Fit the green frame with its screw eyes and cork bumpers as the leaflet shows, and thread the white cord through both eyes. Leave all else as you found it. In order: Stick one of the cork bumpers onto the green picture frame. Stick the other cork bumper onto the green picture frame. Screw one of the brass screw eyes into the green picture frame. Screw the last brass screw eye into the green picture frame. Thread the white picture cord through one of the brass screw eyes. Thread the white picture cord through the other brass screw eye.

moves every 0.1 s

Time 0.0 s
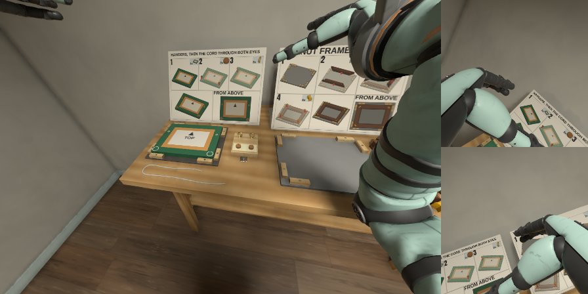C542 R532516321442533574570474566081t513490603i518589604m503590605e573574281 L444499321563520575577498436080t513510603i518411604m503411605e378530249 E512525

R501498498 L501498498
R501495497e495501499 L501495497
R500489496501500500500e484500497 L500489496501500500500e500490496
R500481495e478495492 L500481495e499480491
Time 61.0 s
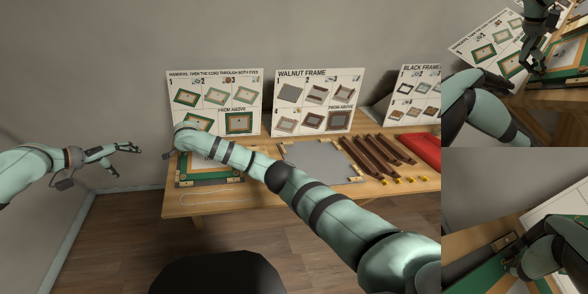C549 R465626346500600500456500590000t508532603i515544604m505537556e546594300 L426608319532594515448530420080t513510603i518411604m503410605e374582227 E495542

R502498499500513500500t505503500m500500501
R502498500500508500500t506505499i500496499m501500500
Rt506507498i500495498m500500499
Rm500500498
R502499499t506505499i500497499
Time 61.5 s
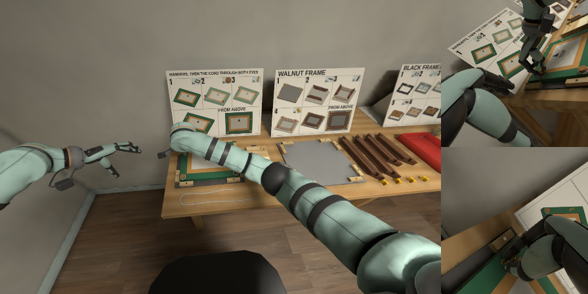C549 R465626346499600500465500594000t507533603i515543604m505537555e544594299 L426608319532594515448530420080t513510603i518411604m503410605e374582227 E495542

Rt506503499i500498499m500501499
R502498499500496499500t506501500i499501500m500500501
R502499499500490499500t506496501i499506501m500500505
R502499499500482500500t505494501i498509501
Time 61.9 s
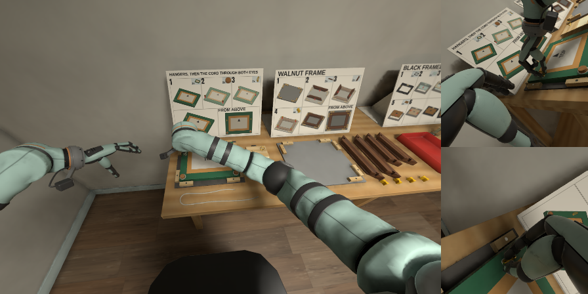C549 R465626346500600500455500589000t508531603i515545604m505537557e545594300 L426608319532594515448530420080t513510603i518411604m503410605e374582227 E495542

R502499500500474500500t505494501i498510501
R502499500500466500500t505495501i497510502m500500504
R501498500500462500500t504496501i498508501m500499503
R500496499500463501500t501499500i499502500
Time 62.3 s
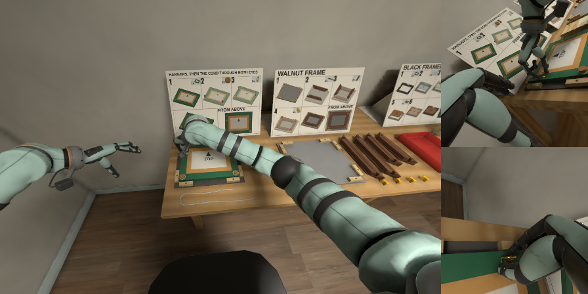C549 R465626346501600500418501557009t514525605i512555606m505536561e550592302 L426608319532594515448530420080t513510603i518411604m503410605e374582227 E495542

R501494499499466501500i500499500m500500501
R503489499499475501500t499501500
R506485499500486501500
R516485500500499501500i500499500
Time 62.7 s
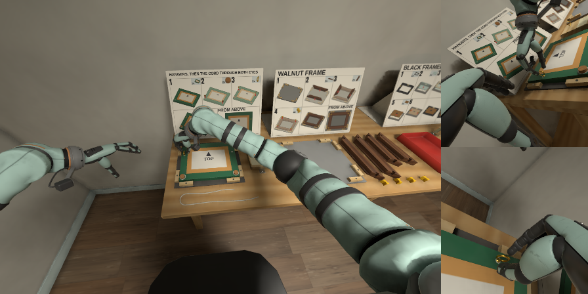C549 R467622346500600500404500530007t513525605i513554606m505536562e552588305 L426608319532594515448530420080t513510603i518411604m503410605e374582227 E495542

R526485501500510500500
R537489502500518500500
R546493503500524500500
R552496503499527500500
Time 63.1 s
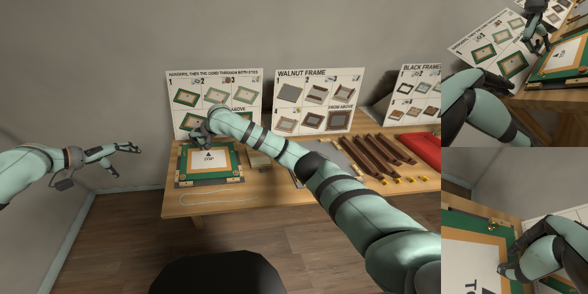C549 R484618348500600500417500556007t513525605i513553606m505537562e566589305 L426608319532594515448530420080t513510603i518411604m503410605e374582227 E495542

R554497503499528500500
R555498503500529500500
R556499504500530500500
R556499504499530500500
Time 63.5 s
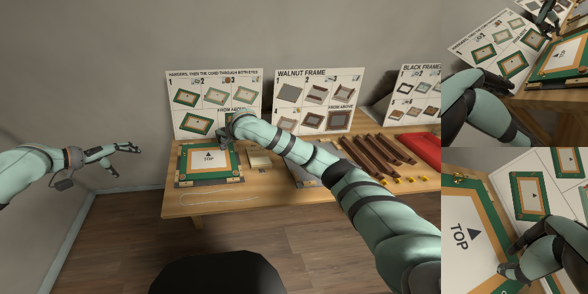C549 R508618350499600500449499586007t513525605i513553606m505537562e584591301 L426608319532594515448531420080t513510603i518411604m503410605e374582227 E495542

R556499504499529499500
R556499504500529499500
R556499504500529499500
R554500504500528499500
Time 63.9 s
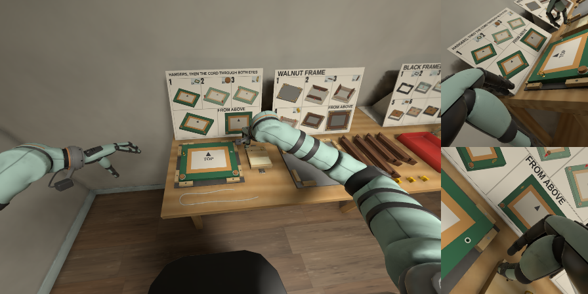C549 R531618352500600500490500600007t513525605i513553606m505537562e597590295 L426608319532594515448530420080t513510603i518411604m503410605e373582227 E495542

R550501503500527500500
R542502503500523500500
R533502502500518499500
R522501501500512499500
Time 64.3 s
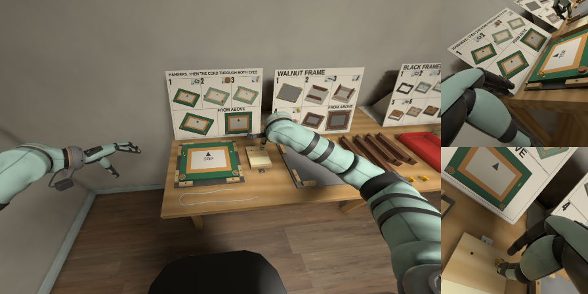C549 R547619354499600500519500598007t513525605i513553606m505537562e605590291 L426608319532594515448530420080t513510603i518411604m503410605e373582227 E495542

R514500500500507499500
hold
R502499499
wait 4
R500499499
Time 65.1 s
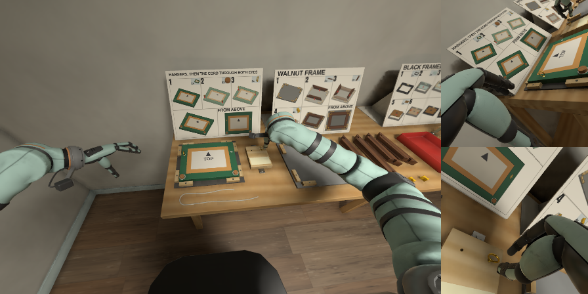C549 R550620354500600500525500597007t513525605i513553606m505537562e606589290 L426608319532594515448530420080t513510603i518411604m503410605e373582227 E495542

R499499499
hold
hold
hold
R500501500
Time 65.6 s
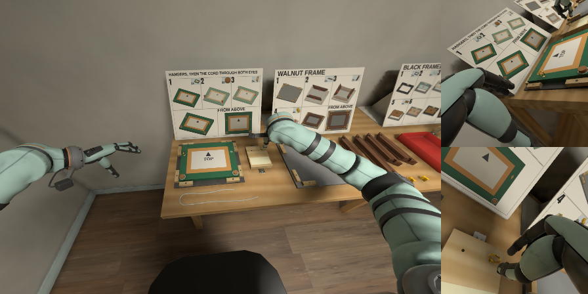C549 R550620354500600500525500597007t513525605i513553606m505537562e606589290 L426608319532594515448530420080t513510603i518411604m503410605e373582227 E495542

R499503502
R498506503
R498508502500501501500
R499510501
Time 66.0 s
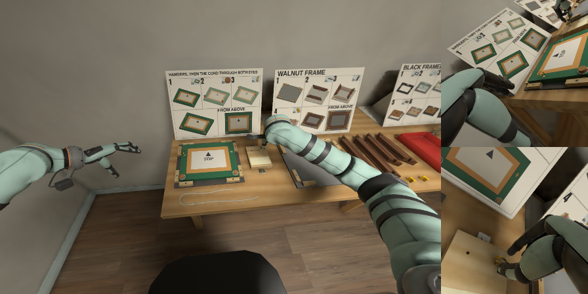C549 R549624356499600500526500597007t513525605i513553606m505537562e604591290 L426608319532594515448530420080t513510603i518411604m503410605e373582227 E495542

R500509500500500500500
R501507499
R501504499
hold
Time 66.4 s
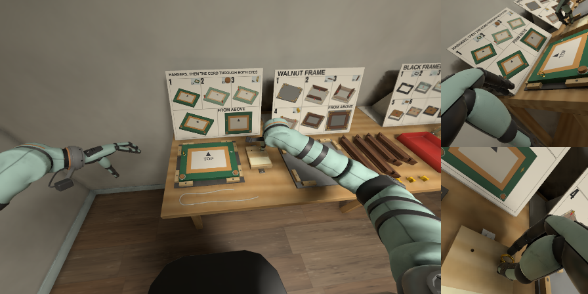C549 R549627356500600500526500597007t513525605i513553606m505537562e604592290 L426608319532594515448530420080t513510603i518411604m503410605e373582227 E495542

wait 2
Rt500505500i501494500
hold
Rt500505500i501494500
Rt500505500i501494500
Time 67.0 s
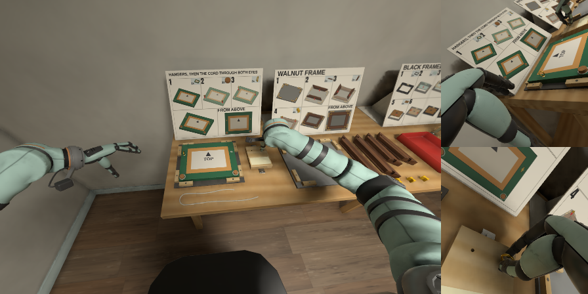C549 R549627356500600500526500597001t513529605i513549606m505537562e604593290 L426608319532594515448530420080t513510603i518411604m503410605e373582227 E495542

Rt500505500i501494500
Rt499505500
Rt500502499i500496499
Rt500503499i500495499m500500499
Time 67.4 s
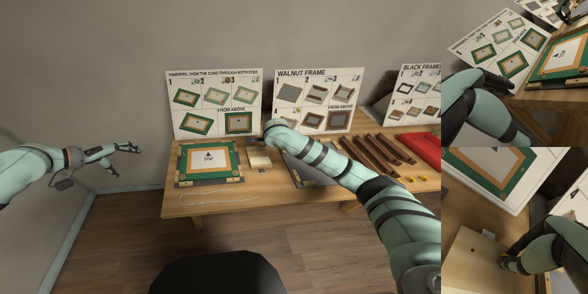C549 R549627356500600500526500597000t513533605i514544606m505537562e604593290 L426608319532594515448530420080t513510603i518411604m503410605e373582227 E495542

Rt500503499m500500498
hold
Rm500500498
hold
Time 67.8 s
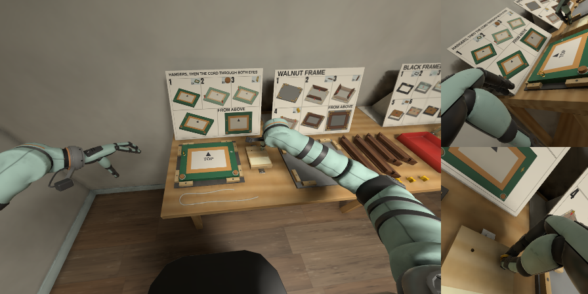C549 R549627356500600500526500597000t513533605i514542605m505537560e604593290 L426608319532594515448530420080t513510603i518411604m503410605e373582227 E495542

R500496499
R499493498500498500500
R497490498500494500500
R493487498500488500500
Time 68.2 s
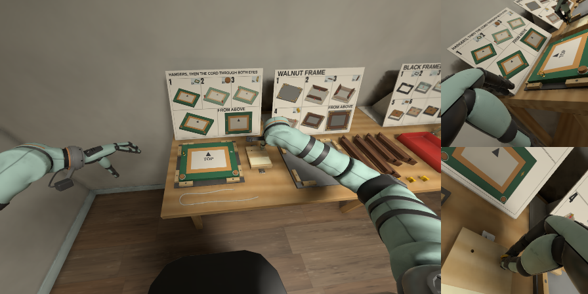C549 R548624355500600500522500598000t513534605i514542605m505537559e604591290 L426608319532594515448530420080t513510603i518411604m503410605e373582227 E495542

R488484498500481500500
R484484498500474500500
R481486498500469501500
R479489497500467501500
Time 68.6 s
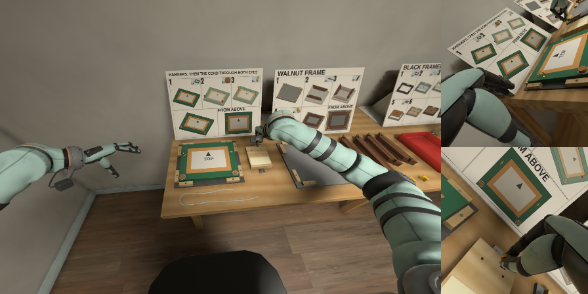C549 R541619355500600500485500599000t513534605i514542605m505537559e606588291 L426608319532594515448530420080t513510603i518411604m503410605e373582227 E495542

R479492497500467500500
R479495497500467501500
R479497497500467501500
R479499497500467501500
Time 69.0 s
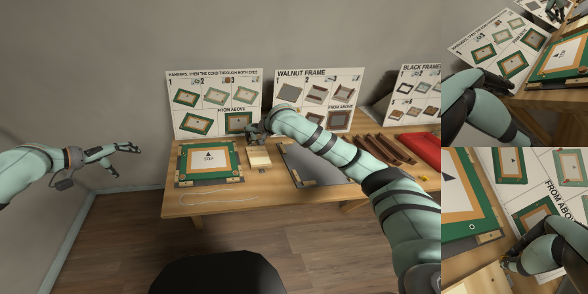C549 R532617354500600500439500579000t513534605i514542605m505537559e604587293 L426608319532594515448530420080t513510603i518411604m503410605e373582227 E495542

R479502497500467501500
R479504497500467500500e480506510
R479506497500467500500
R480508497500469501500
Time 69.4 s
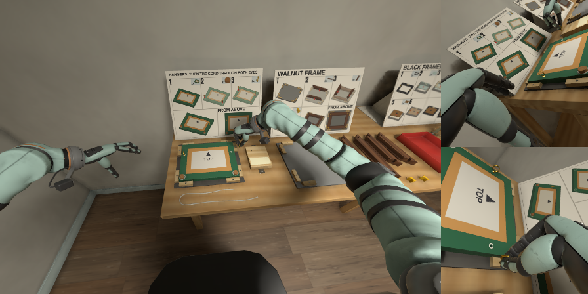C549 R522619353500600500408500540000t513534605i514542605m505537559e597588297 L426608319532594515448530420080t513510603i518411604m503410605e373582227 E495542

R483508497500472500500
R487506498500479500500
R492503498500487500500
R496501498501493500500
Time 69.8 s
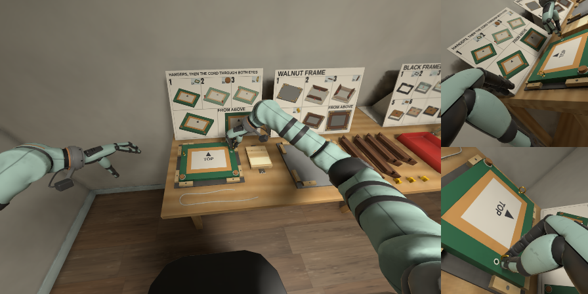C549 R516622352500600499400500509000t513534605i514542605m505537559e589589300 L426608319532594515448530420080t513510603i518411604m503410605e374582227 E495542

R499500498501497500500
hold
hold
hold
R501499499499497500500
